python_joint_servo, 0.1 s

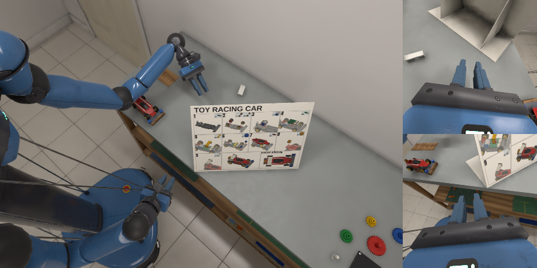R joints -8 -14 138 40 -84 139, 399 -24 99, 41 71 -58, 87 -50 0, 20. L joints 34 29 83 59 -109 104, 589 337 100, 36 -74 -57, -90 -43 -1, 21. Torso joints 557. Base. Camera 494 -288 1002, 6 43 -90, 99 -17 -2
right.servo_j([-0.147, -0.250, 2.417, 0.698, -1.471, 2.431])
right.gripper.move(0.020)
left.servo_j([0.588, 0.509, 1.450, 1.034, -1.899, 1.816])
left.gripper.move(0.021)
torso.move(0.557)
base.move(0.000, 0.000, 0.000)

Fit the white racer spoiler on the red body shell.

left.servo_j([0.576, 0.526, 1.412, 1.012, -1.829, 1.835])
left.gripper.move(0.061)
